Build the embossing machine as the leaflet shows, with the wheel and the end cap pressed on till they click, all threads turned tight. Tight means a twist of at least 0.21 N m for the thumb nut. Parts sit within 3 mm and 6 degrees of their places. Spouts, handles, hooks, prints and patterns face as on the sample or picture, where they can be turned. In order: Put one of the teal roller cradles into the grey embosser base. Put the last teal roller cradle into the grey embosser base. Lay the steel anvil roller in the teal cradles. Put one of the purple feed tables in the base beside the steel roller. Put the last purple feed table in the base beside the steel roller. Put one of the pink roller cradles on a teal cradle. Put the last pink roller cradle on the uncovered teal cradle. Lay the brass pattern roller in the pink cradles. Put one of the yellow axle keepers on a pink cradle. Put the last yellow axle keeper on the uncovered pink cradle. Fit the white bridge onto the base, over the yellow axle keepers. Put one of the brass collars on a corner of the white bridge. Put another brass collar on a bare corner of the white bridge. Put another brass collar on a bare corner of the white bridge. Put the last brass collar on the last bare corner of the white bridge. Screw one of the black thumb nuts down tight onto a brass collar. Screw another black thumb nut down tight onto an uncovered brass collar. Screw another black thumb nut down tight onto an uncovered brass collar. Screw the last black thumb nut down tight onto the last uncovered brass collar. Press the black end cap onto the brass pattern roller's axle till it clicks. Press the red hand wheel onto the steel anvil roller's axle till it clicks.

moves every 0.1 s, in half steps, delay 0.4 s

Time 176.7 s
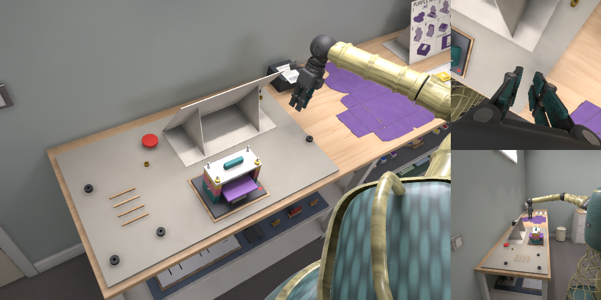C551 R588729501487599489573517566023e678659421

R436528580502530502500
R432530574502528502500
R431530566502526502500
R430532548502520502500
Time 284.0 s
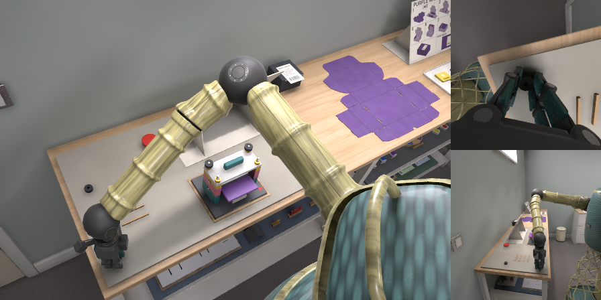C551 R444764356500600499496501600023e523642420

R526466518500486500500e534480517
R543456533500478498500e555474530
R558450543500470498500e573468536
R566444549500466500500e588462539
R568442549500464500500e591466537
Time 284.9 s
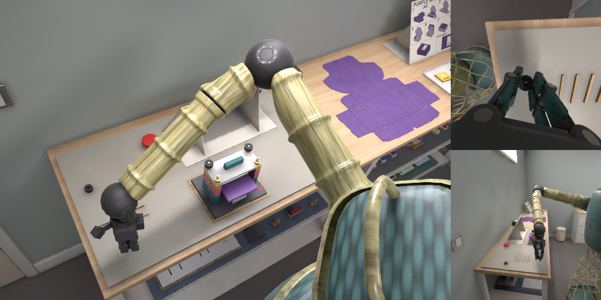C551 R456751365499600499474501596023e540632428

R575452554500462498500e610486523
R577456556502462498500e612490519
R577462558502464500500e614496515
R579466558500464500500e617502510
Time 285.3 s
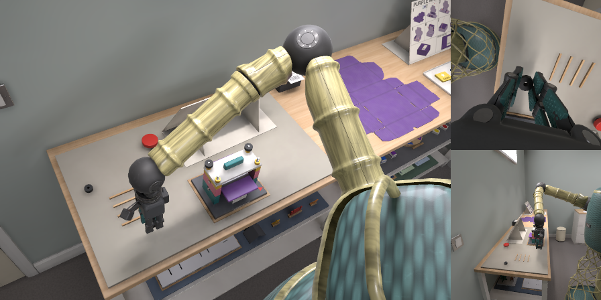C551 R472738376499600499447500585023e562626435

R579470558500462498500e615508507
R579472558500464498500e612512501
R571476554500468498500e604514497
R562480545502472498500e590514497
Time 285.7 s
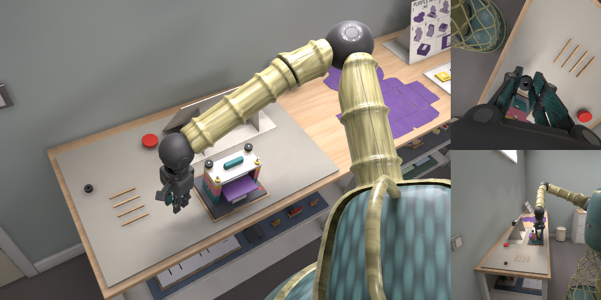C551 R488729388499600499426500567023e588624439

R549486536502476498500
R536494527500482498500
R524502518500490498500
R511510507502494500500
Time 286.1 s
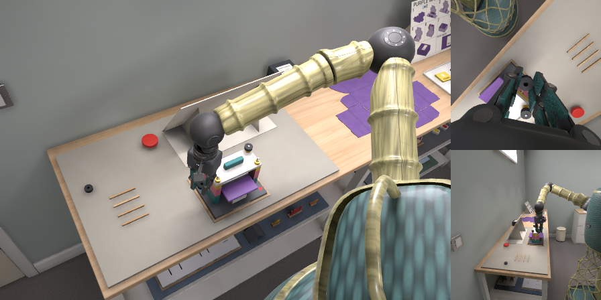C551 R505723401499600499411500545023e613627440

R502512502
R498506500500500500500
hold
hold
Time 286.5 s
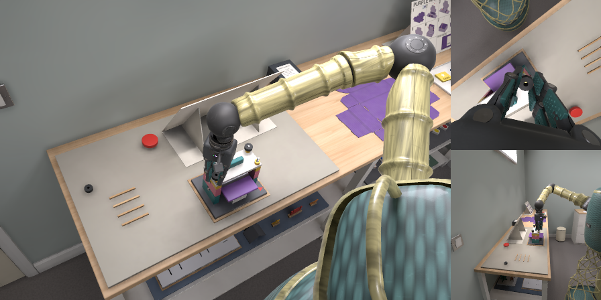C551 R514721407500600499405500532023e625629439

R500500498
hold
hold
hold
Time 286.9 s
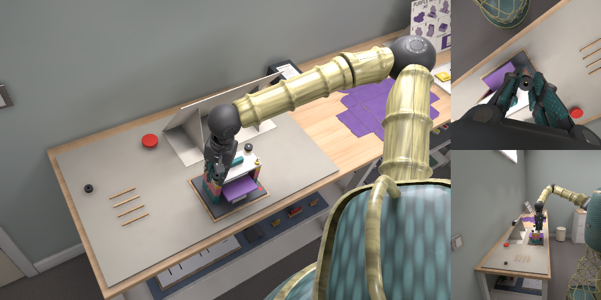C551 R514723407500600499405500531023e625630439

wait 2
R500500502
R500500504
R502500506
R503502508
R503502510
R503502510
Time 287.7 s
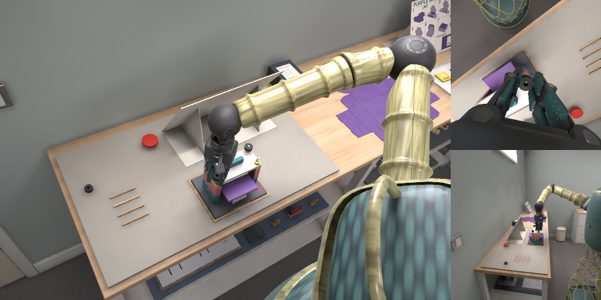C551 R514723408500600499405500531023e625630439

R501502508502500500500
R500506504
R500508500e498508502
R500510500e502512504
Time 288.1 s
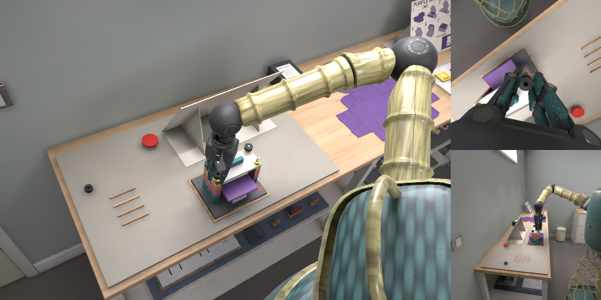C551 R515723410500600499405500531023e626630439

R500510500
R500510500
R500510498
R500508498
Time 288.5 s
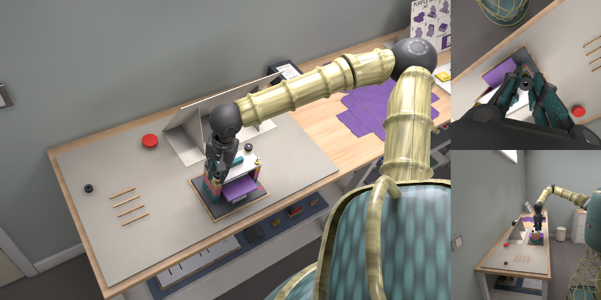C551 R515725410500600500405500531023e627631439

R500506500
hold
hold
R500502500500514500500
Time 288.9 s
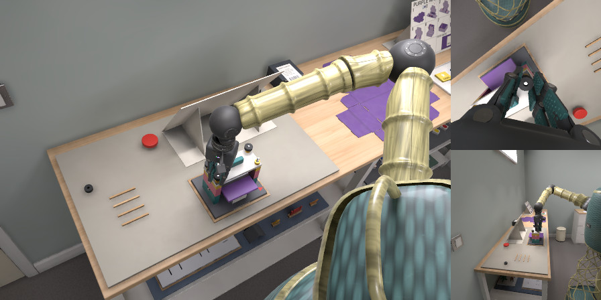C551 R515727410500600500405500531023e626632439

R500502500500532500500
R500502500500560498500e496496500
R500502500500588500500
R500502500500600500500e498492498
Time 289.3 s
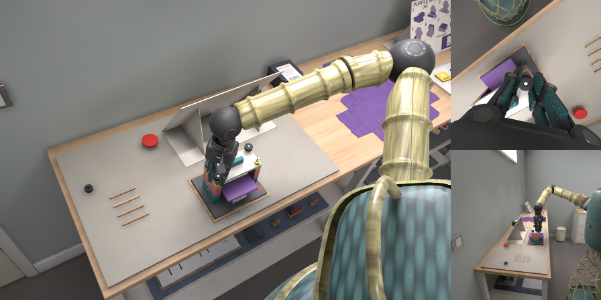C551 R515727410500600500405500532023e626633439

R500502500500602498500
R500502500500604500500e494490497
R500502500500604500500
R500502500500602500500e496492498
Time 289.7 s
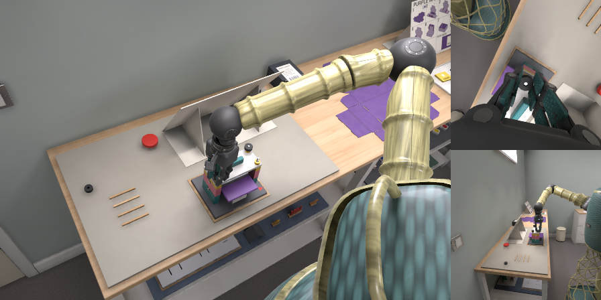C551 R515727411499600500434500575023e626631439

R500502500500602500500
R500502500500602500500e498492498
R500502500500602500500
R500502500500602500500e494488497
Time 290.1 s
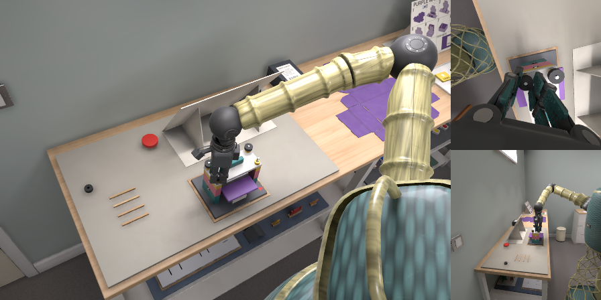C551 R515727411500600500505500600023e625628438

R500502498500602500500
R500502498500602500500e496488496
R500502498500602500500
R500502498500602500500e496488496
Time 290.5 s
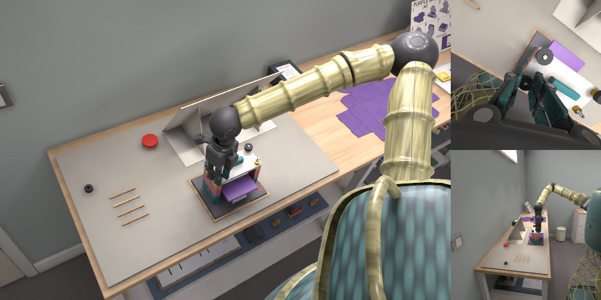C551 R515727411500600500573500568023e624626438

R500502498500602500500
R500502498500600500500e496488496
R500502498500590500500
R500502498500574500500
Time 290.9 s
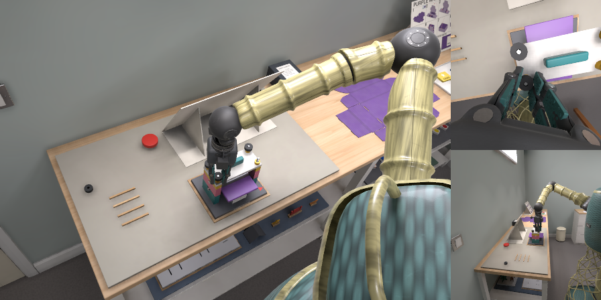C551 R515727411500600500600500497023e623623437

R500502498500540500500
R500502498500512500500
hold
hold
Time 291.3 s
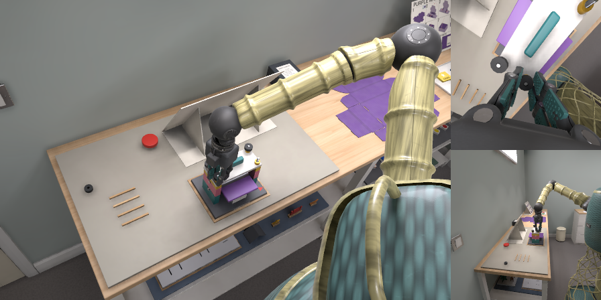C551 R515727411500600500574500433023e622620436

R500500500500500500500
hold
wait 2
R498502498500486500511
R498502498500468500500
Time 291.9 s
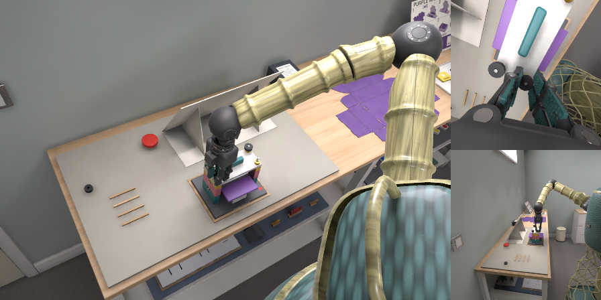C551 R515727411500600500566500425023e621618435

R500502498500438500500e506516505
R500500500500410500500
R500500500498400500500e506516505
R498500498500398500500e509520507
R498500498500396500500
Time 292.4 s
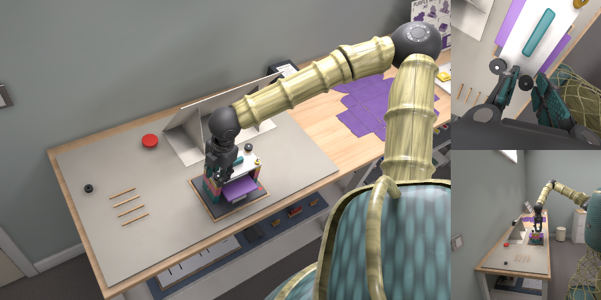C551 R515728410500600500578500437034e621618435

R500500500500396500500e506516505
R500500500500398500500
R500500498500398500500e506516505
R498498498500398500500
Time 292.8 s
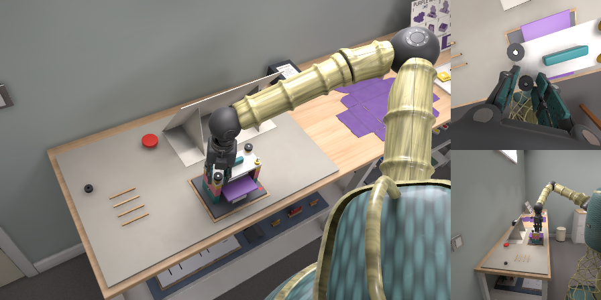C551 R515728410500600500600500508034e623623436

R500500500500396500500e506514503
R500500500500396500500
R500500498500398500500e504514504
R500500498500398500500
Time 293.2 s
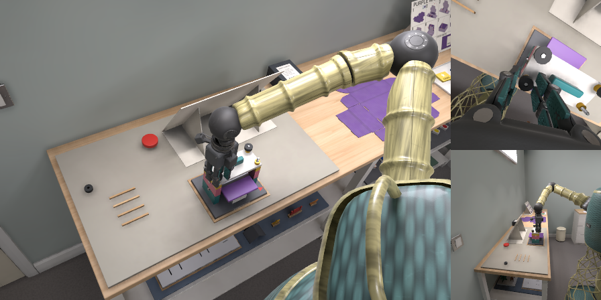C551 R515728410500600500565500576034e624626438

R500500500500396500500e504514504
R498498500500396500500
R500500498500398500500e504514504
R500500498500398500500
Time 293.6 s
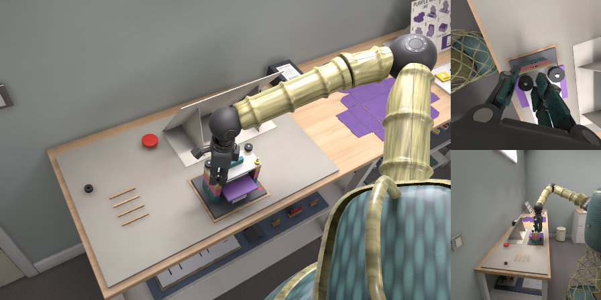C551 R515728410500600500492500600034e625628438

R500500500500398500500e506512503
R498498500500396500500
R500500498500396500500e504514504
R500500498500398500500
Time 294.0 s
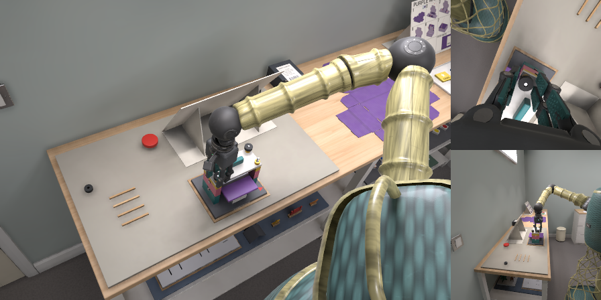C551 R515728410500600500424500565034e625631439

R500500500500398500500e502510502
R498498500500398500500
R500500498500398500500e502510502
R500500498500396500500
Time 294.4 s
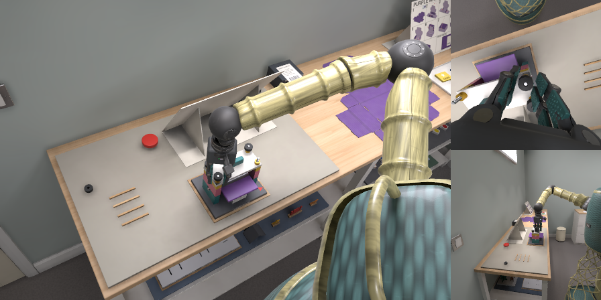C551 R515728410500600500400500493034e626633440

R500500498500398500500e506512503
R500500500500408500500
R500500500500424500500
R498500500500454500500
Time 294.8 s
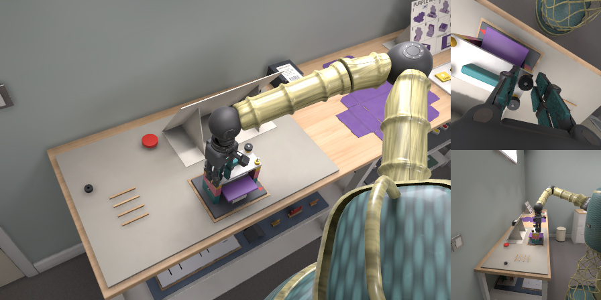C551 R515728411500600500434500425034e626635440

hold
R500500498
hold
R500498500500502500480
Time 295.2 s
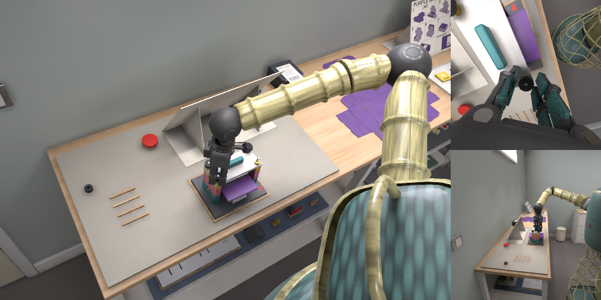C551 R515728411500600500492500400034e627636440

R500498500500514500500e504508502
R500500498500530500500
R500500498500560500500
R500500498500588500500e498492498
R500500498500600500500
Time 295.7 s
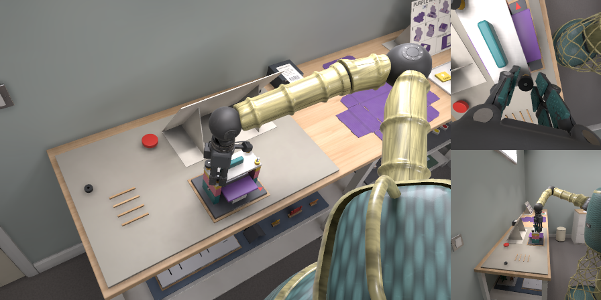C551 R515728411500600500494500400034e627636440

R500500498500604500500e498494498
R500500498500604500500
R500500498500602500500e498492498
R500500498500602500500
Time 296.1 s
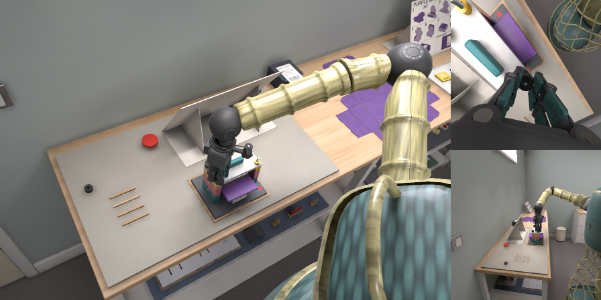C551 R515728411500600500453500412023e627636440

R500500498500604500500e498494498
R500500498500604500500
R500500498500604500500e498492498
R500500498500602500500
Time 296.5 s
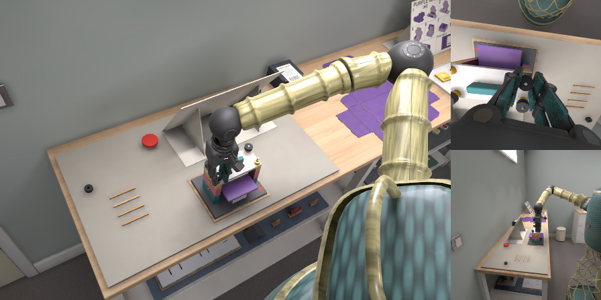C551 R515728411500600500404500471023e626634440

R500500498500602500500e496492498
R500500498500604500500
R500500498500604500500e496488496
R500500498500602500500e500494498
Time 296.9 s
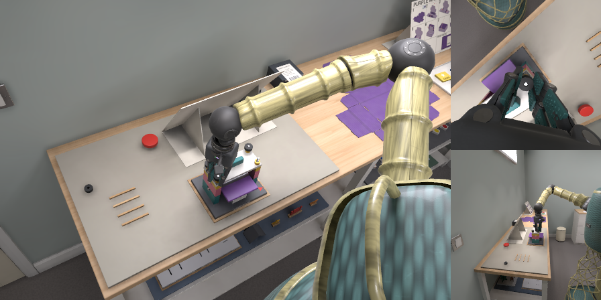C551 R515728411500600500412500547023e626632439

R500500500500602500500
R500500500500604500500e494488497
R500500500500604500500
R498500500500602500500e494488497
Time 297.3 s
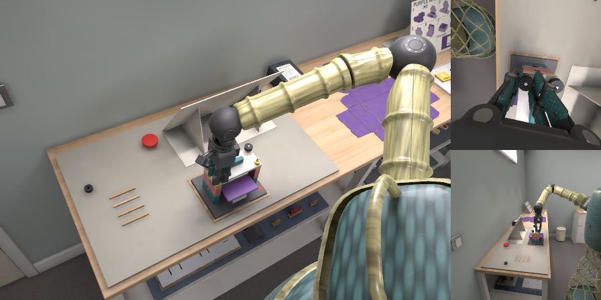C551 R515728411500600500471500596023e625629439

R500500500500602500500
R500500500500604500500e496490496
R500500500500604500500
R500500500500602500500e494488497
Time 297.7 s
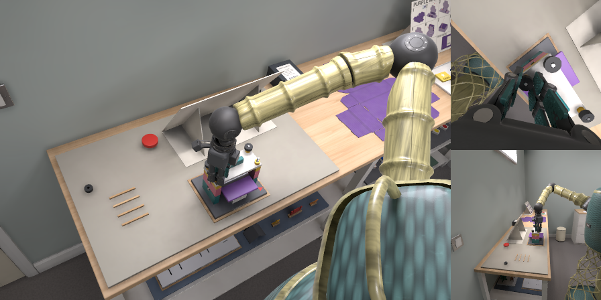C551 R515728411500600500547500588022e624627438

R500500500500602500500
R500500500500604500500e494486495
R500500500500602500500
R500500500500592500500e496490496
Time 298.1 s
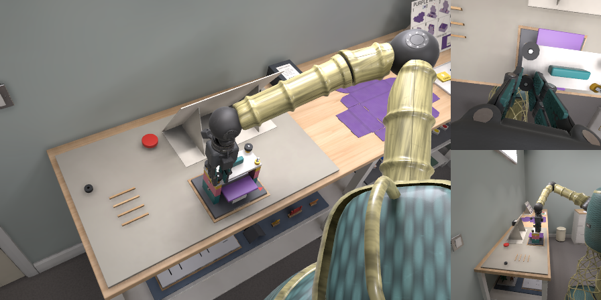C551 R515728411500600500596500530022e623624437

R500500500500578500500
R500500500500546500500
hold
hold
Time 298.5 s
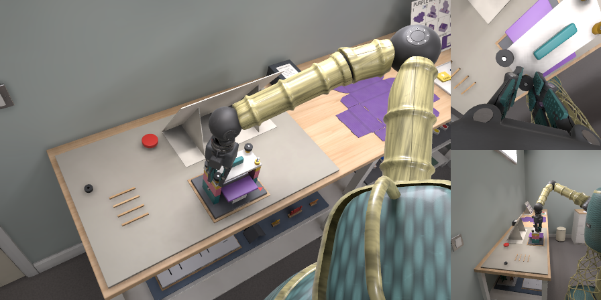C551 R515728411500600500589500454022e622620436

R500500500500488500511
R500500500500470500500e504510504
R500500498500438500500
R500500498500410500500e504516506
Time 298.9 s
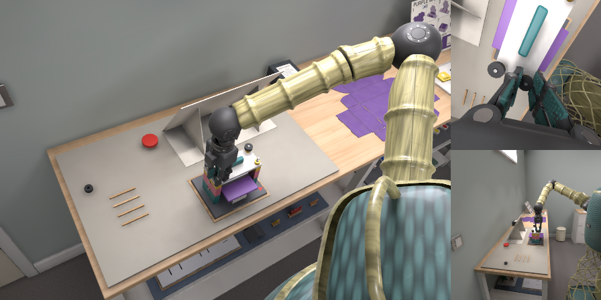C551 R515728411500600500566500425022e621619435

R498500498500400500500
R498500500500398500500e506518505
R498498500500396500500
R500500500500396500500e506516505
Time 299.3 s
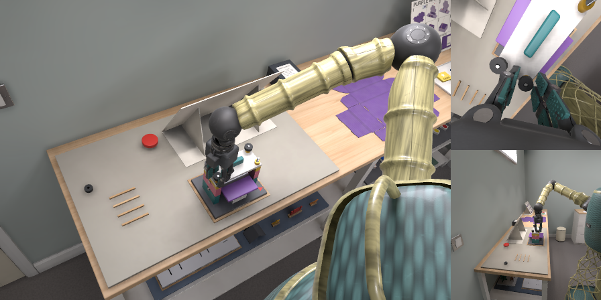C551 R515728411500600500583500444034e622620436

R500500498500398500500
R500500498500398500500e506516505
R500498498500396500500
R500500500500396500500e504516504
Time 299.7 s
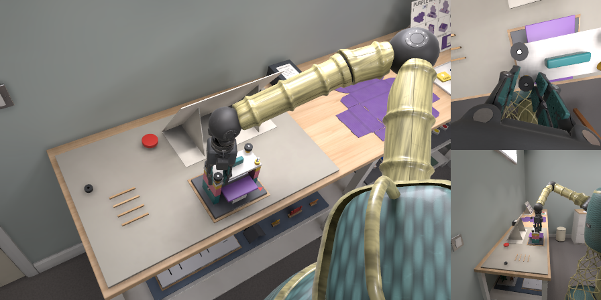C551 R515728411500600500598500518034e623623437

R500500500500398500500
R500500498500398500500e504514504
R498500498500398500500
R500500498500398500500e504514504
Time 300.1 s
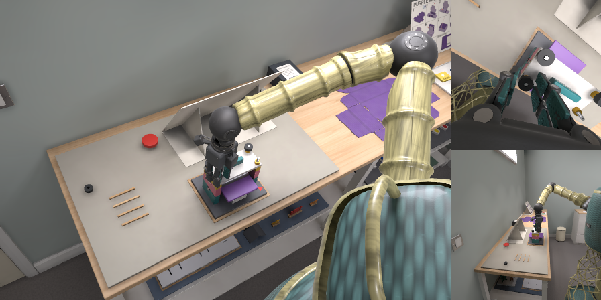C551 R515728411500600500557500582034e624626438

R500500500500396500500
R500500500500396500500e504514504
R500500500500398500500
R500500498500398500500e504512504
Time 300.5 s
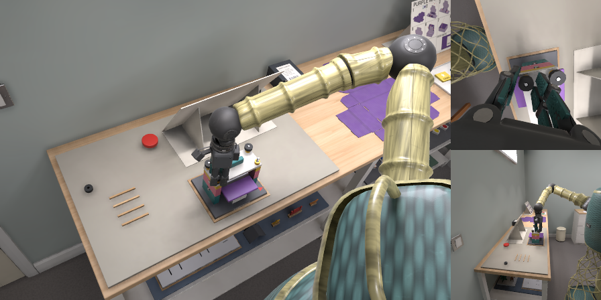C551 R515728411500600500483500598034e625629438

R498498498500396500500
R498500498500396500500e502512504
R500500500500398500500
R500500500500398500500e504508502
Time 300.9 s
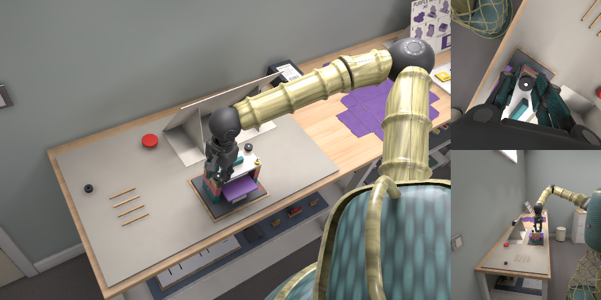C551 R515728411500600500418500558034e626632439

R500498498500398500500
R500500498500396500500e506512503
R500500498500396500500
R500500500498400500500e504510502
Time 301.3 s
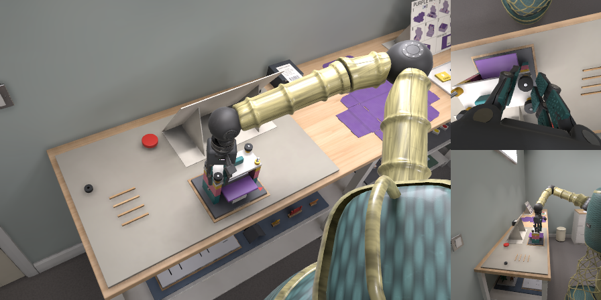C551 R515728411500600500401500483034e626634440

R498498500500408500500
R500500500500422500500
R500500498500454500500e502506502
hold
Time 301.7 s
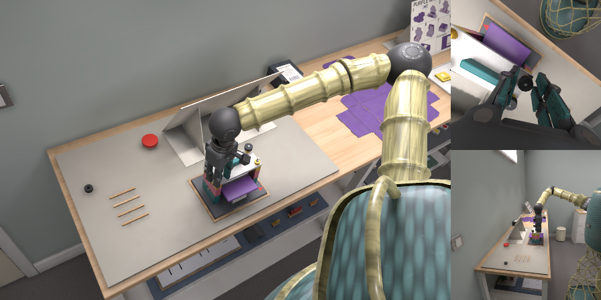C551 R515728410500600500442500418034e626636440

hold
hold
R498500498500514500480
R500498498500532500500
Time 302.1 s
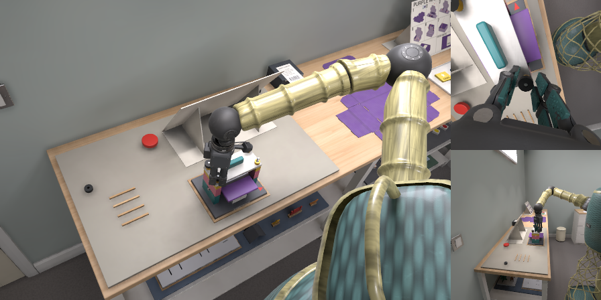C551 R515728411500600500494500400034e627637440

R500498500500560500500e500498498
R500498498500588500500
R500498498500602500500e498494498
R500498498500604500500
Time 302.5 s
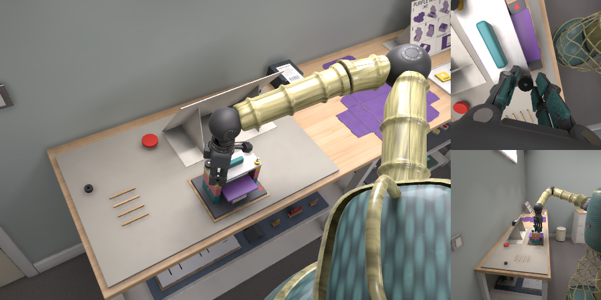C551 R515728410500600500490500400030e627637440

R500498498500602500500e498492498
R500498498500602500500
R500498498500604500500e498492498
R500498498500604500500
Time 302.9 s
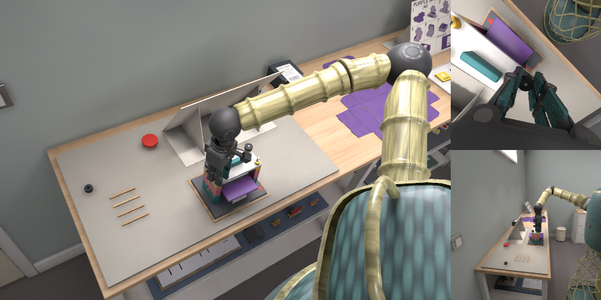C551 R515728411500600500436500423023e627636440

R500498498500602500500e498492498
R500498498500602500500
R500498498500604500500e500494498
R500500498500604500500
